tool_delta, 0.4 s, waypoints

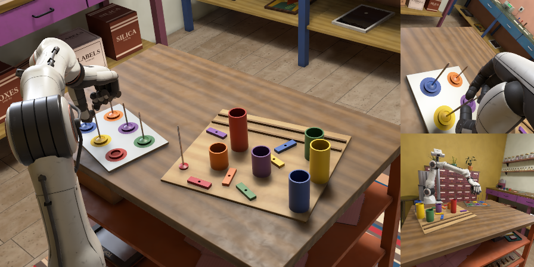R -363 801 1277, 2 100 7, 30 -7 95, 3, tips 24 49 155, 25 85 156, 9 62 102, -14 57 93, -30 55 84. Base. Camera 902, -6 57 82, 100 10 0

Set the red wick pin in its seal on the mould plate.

R501501488500500500499t500501500i501500500m500500503r500500501l500500500 B500500500
